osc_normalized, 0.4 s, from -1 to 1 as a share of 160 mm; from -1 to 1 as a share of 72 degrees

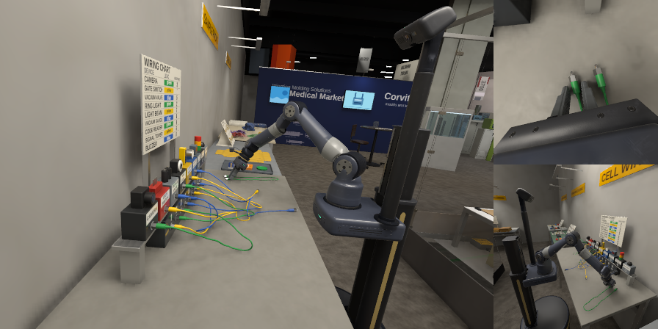R 590 -342 20, 48 13 -87, 28 -96 1, 23. Base. Camera 505 1039 474, 0 -97 -26, -100 -2 9

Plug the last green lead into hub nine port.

[0.000, -0.003, -0.028, 0.000, 0.000, 0.000, 0.57, 0.000, 0.000, 0.000]
